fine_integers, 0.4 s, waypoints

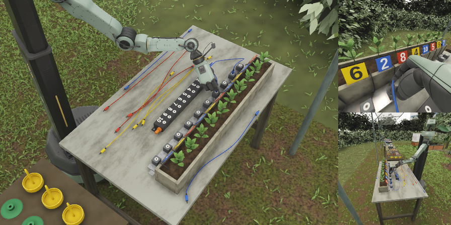R 613 -598 887, 43 -25 -87, -51 -86 0, 5, tips 20 39 148, 21 74 151, 8 53 89, -13 49 80. Base. Camera -341 -1541 2270, 36 52 -77, 83 -56 0
61265,-59840,88690,28081,-7758,7511,543,1950,3891,14847,2087,7390,15054,819,5298,8851,-1332,4872,7968,0,0,0

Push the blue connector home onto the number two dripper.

61273,-59837,88687,28079,-7751,7512,13,1960,4399,14848,2186,6790,15054,736,5227,8982,-1338,4914,7931,-14,0,0
